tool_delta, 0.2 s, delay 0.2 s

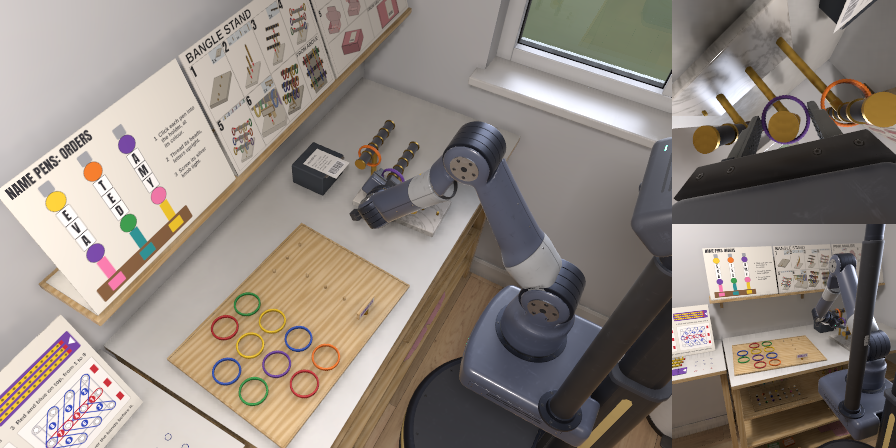R 151 1134 1084, 24 46 86, -79 -42 45, 67. Base. Camera 2078, 0 77 64, 100 0 0

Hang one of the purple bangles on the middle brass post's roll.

R500496517499499500515 B500500500
